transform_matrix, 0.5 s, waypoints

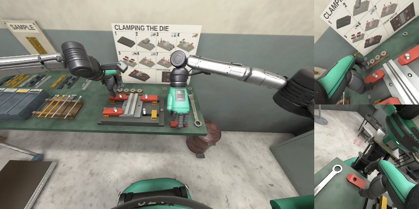R 372 -123 59, 0 0 -100, -100 7 0, 52, tips 15 13 124, 23 81 125, 7 80 125, -10 40 66, -21 39 60. L 516 144 101, 0 2 -100, -100 9 1, 42, tips 15 -18 124, 24 -75 125, 6 -75 125, -10 -40 66, -21 -39 59. Base. Camera 143 -8 427, 64 -7 -76, -9 -100 1
right matrix: -0.065 -0.998 0.003 0.372 -0.998 0.065 0.003 -0.123 -0.003 -0.003 -1.000 0.059; gripper: 0.052; thumb: 0.015 0.013 0.124; index: 0.023 0.081 0.125; middle: 0.007 0.080 0.125; ring: -0.010 0.040 0.066; little: -0.021 0.039 0.060
left matrix: -0.093 -0.996 -0.003 0.516 -0.995 0.093 0.020 0.144 -0.020 0.005 -1.000 0.101; gripper: 0.042; thumb: 0.015 -0.018 0.124; index: 0.024 -0.075 0.125; middle: 0.006 -0.075 0.125; ring: -0.010 -0.040 0.066; little: -0.021 -0.039 0.059
base: 0.000 0.000 0.000

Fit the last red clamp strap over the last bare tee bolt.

right matrix: -0.066 -0.998 -0.005 0.372 -0.998 0.066 0.004 -0.130 -0.003 0.005 -1.000 0.027; gripper: 0.038; thumb: 0.015 0.021 0.125; index: 0.023 0.072 0.125; middle: 0.007 0.073 0.125; little: -0.021 0.039 0.059
left little: -0.022 -0.039 0.059
